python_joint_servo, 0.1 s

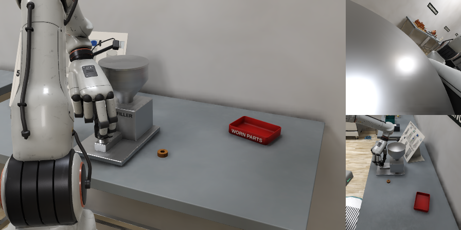R joints -46 27 90 -53 121 122, 424 290 84, 0 -1 -100, -42 -91 1, 36, tips 20 37 177, 34 95 177, 9 95 178, -14 58 84, -30 58 76. Torso joints 465. Base. Camera -225 -498 566, 71 58 -40, 64 -77 1
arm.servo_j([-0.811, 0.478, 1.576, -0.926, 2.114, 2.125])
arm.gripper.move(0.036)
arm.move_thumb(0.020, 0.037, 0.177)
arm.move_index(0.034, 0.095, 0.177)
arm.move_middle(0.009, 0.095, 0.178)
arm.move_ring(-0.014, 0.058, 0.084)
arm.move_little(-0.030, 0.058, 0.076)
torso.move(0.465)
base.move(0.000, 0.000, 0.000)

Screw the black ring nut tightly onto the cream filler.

arm.servo_j([-0.848, 0.441, 1.633, -0.970, 2.035, 2.040])
arm.gripper.move(0.038)
arm.move_thumb(0.021, 0.037, 0.177)
arm.move_index(0.034, 0.096, 0.178)
arm.move_ring(-0.014, 0.058, 0.086)
arm.move_little(-0.030, 0.058, 0.077)
